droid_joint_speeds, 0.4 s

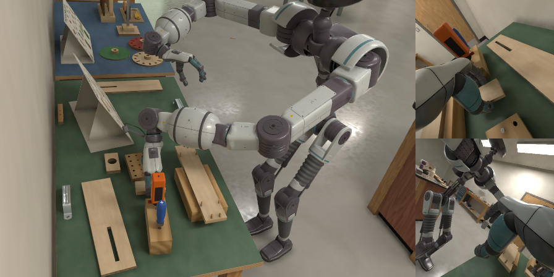R joints 99 76 -92 103 -24 88 78, 470 -321 1041, -30 49 -82, -39 72 57, 83, tips 21 7 153, 29 111 155, 6 110 154. L joints 93 12 -85 64 42 -105 125, 854 53 855, 1 0 -100, -26 -97 0, 50, tips 22 -22 153, 30 -91 155, 6 -93 154. Torso joints 488. Base. Camera 1322 1001 1888, -48 -64 -60, -85 51 13

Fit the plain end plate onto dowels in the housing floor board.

[0.12, 0.09, 0.05, 0.23, -0.27, -0.65, 0.38, 0.57, 0.000, 0.030, 0.000, 0.000, -0.034, 0.000, 0.000, -0.034, 0.000, 0.10, 0.04, 0.20, -0.03, 0.45, -0.09, 0.13, 0.70, 0.000, 0.000, 0.000, 0.000, 0.000, 0.000, 0.000, 0.000, 0.000, -0.001, 0.000, 0.000, 0.000]
